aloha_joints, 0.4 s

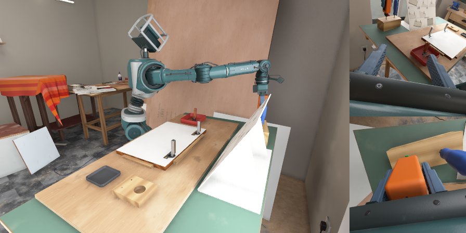R joints 97 48 -92 42 86 -90 31, 584 -515 165, 10 -8 -99, -60 -80 1, 50. L joints 65 52 -64 110 137 -43 120, 432 31 238, 0 -98 -21, -100 0 0, 74. Torso joints 356. Base. Camera -105 -1326 430, 23 92 -32, 97 -25 -1
[1.127, 0.900, -1.113, 1.916, 2.385, -0.747, 2.097, 0.68, 1.699, 0.844, -1.599, 0.740, 1.507, -1.574, 0.538, 0.46, 0.356, 0.000, 0.000, 0.000]

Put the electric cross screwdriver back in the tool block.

[1.128, 0.900, -1.113, 1.916, 2.385, -0.747, 2.098, 0.68, 1.699, 0.844, -1.599, 0.739, 1.508, -1.573, 0.537, 0.62, 0.356, 0.000, 0.000, 0.000]
